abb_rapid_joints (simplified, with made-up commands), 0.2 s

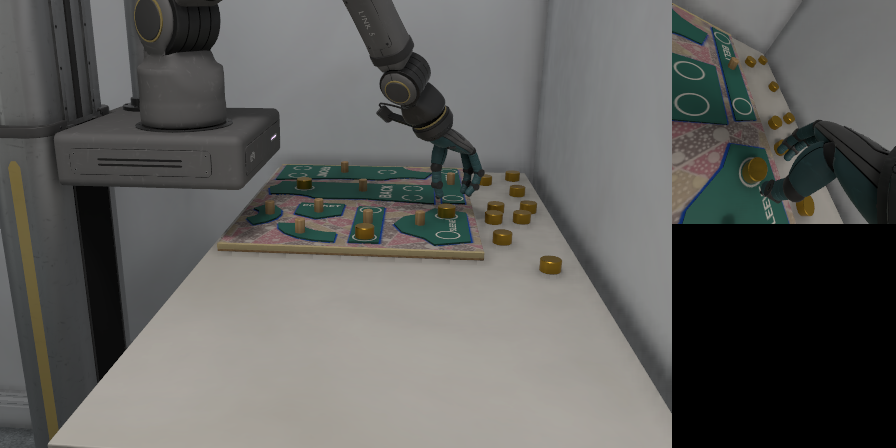R joints 33 46 38 119 16 -7 -60, 484 83 63, 0 0 -100, 85 53 0, 39, tips 12 13 105, 18 65 106, 3 65 105. Torso joints 567. Base. Camera 423 -1047 365, -11 94 -31, 99 12 0
MoveAbsJ [32.7,46.4,37.8,118.5,15.7,-7.3,-59.8], v10, fine, tool0;
g_MoveTo 39.1;
Set_thumb [12.0,13.2,104.9];
Set_index [18.0,65.0,105.6];
Set_middle [3.3,64.9,105.4];
Set_torso [566.9];
Set_base [0.0,0.0,0.0];

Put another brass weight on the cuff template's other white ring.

MoveAbsJ [38.5,53.7,38.9,104.1,7.1,9.1,-67.2], v300, fine, tool0;
g_MoveTo 39.4;
Set_thumb [12.1,13.1,104.9];
Set_index [17.6,65.0,105.5];
Set_middle [3.3,64.1,105.3];
Set_base [-0.1,0.0,0.0];
